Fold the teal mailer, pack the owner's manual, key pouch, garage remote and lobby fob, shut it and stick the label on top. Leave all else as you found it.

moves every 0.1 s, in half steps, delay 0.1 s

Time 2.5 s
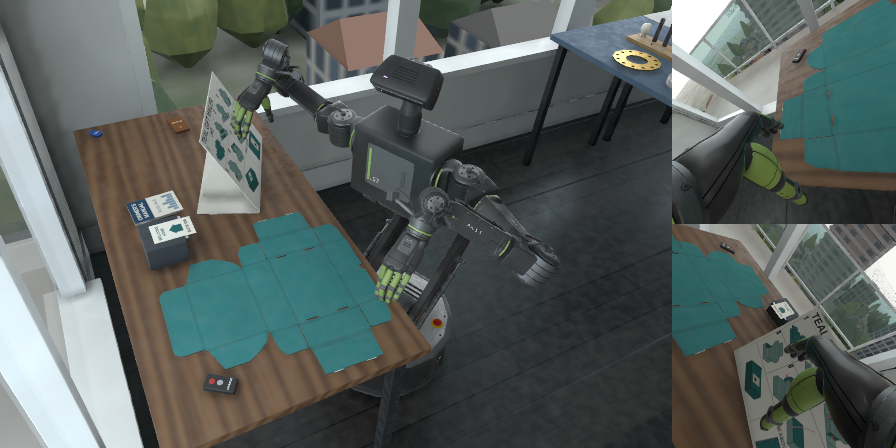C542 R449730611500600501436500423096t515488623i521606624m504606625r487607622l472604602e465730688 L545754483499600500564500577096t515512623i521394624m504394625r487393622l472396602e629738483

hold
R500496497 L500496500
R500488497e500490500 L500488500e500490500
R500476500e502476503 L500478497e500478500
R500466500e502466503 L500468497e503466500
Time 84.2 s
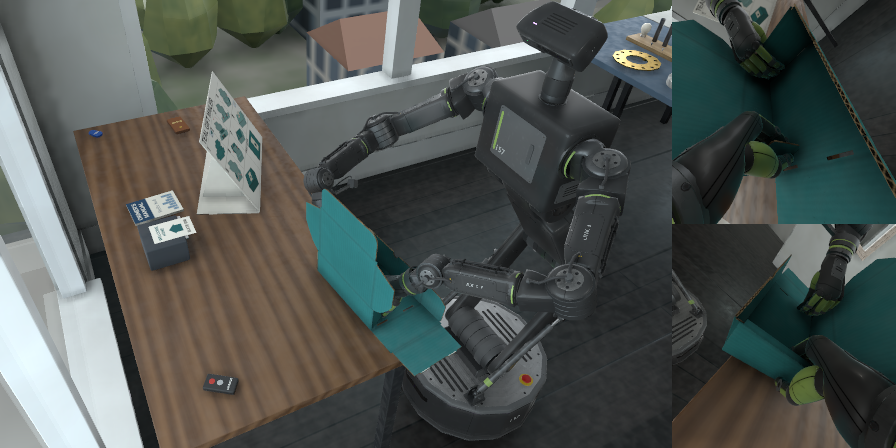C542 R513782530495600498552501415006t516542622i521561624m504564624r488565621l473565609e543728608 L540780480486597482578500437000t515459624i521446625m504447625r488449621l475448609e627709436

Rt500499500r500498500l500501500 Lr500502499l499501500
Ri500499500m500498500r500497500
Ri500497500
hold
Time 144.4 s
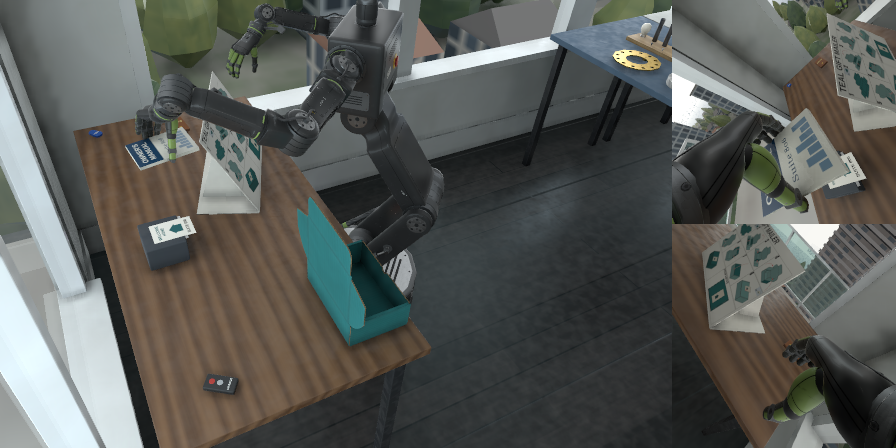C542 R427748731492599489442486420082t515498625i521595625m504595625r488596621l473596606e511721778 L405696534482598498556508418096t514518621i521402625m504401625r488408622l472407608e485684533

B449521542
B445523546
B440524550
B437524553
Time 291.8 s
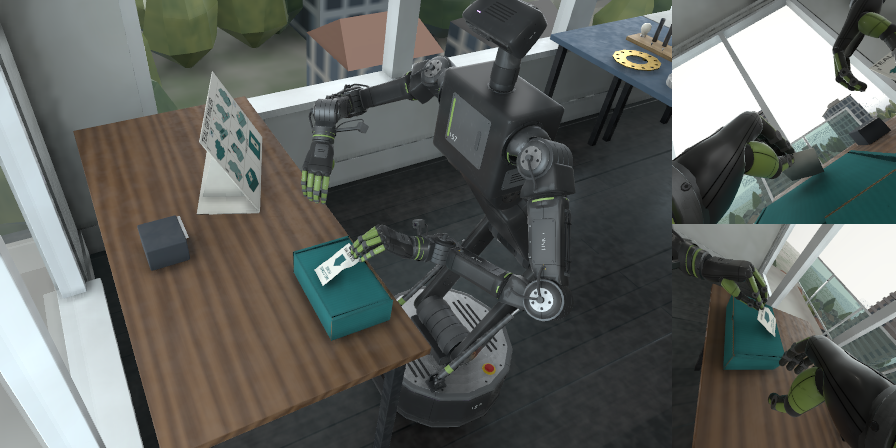C542 R501743547497599487490486401044t515517624i521576626m504576626r488576622l472577609e521726644 L522748501411542485542591507000t516461624i522450626m504448625r488448621l472451610e628738456

R498514415499480506500t500504500i500494500m500494500r500495500l500495500 L514524505
R499514417499482506500t500504500i500494500m500495500r500495500l500495500 L515522507
R500516416499484506500t500505500i500493500m500494500r500495500l500495500 L515524507
R512522415504490505500t500505500i500493500m500494500r500495500l500495500 L512524506
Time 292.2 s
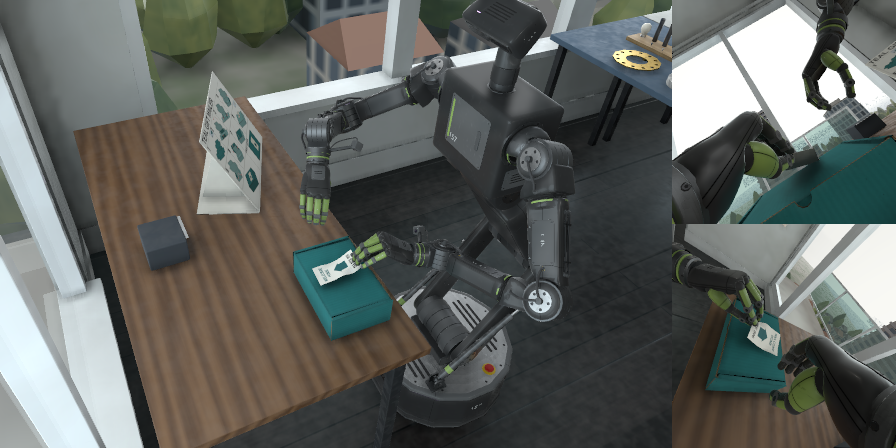C542 R500747528495599486505487401032t515522625i521568626m504569626r488570622l472570609e516728626 L524754502411542485542591507000t516461624i522450626m504448625r488448621l472451610e630740457

R525530415507496502500t500505500i500493500m500494500r500495500l500495500 L511520505
R532532415507500502500t500505500i500493500m500494500r500495500l500495500 L507512502
R533532419506500501500t500505500i500493500m500494500r500495500l500495500
R528532437504500502500t500505500i500493500m500494500r500495500l500495500
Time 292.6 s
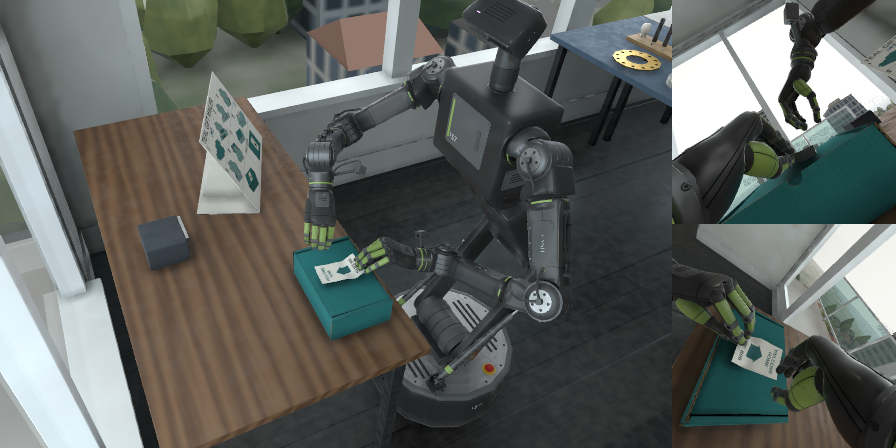C542 R504753510494599490510491401019t515527625i521559626m504562626r488564622l472564609e516729608 L525759502411543484542590507000t516461624i522450626m504448625r488448621l472451610e631742459

R521532457t500505500i500493500m500494500r500495500l500495500
R514530475500502500500t500505500m500494500r500495500l500495500
R512530486t500506500m500494500r500495500l500495500
R507526492t500506500r500495500l500495500
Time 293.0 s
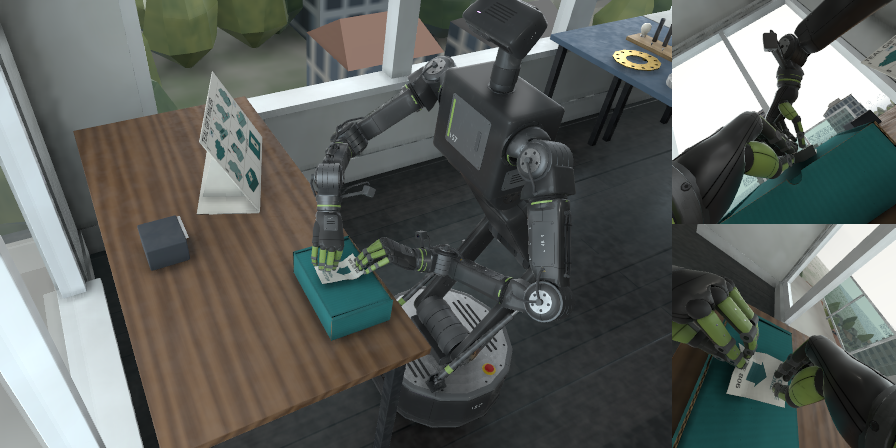C542 R508761499494600493510493401005t515533625i521551626m504555626r488558622l472558609e519730598 L525759502411543484542590507000t516461624i522450626m504448625r488448621l472451610e631742459

R503524498t500506499r500495500
R503524500t500506499 Lt499494498r500499500
R501530502t500504499i500500499m500499499
R501532502t501508498i500498499m500498499 Lt500492497i499505498m500501499
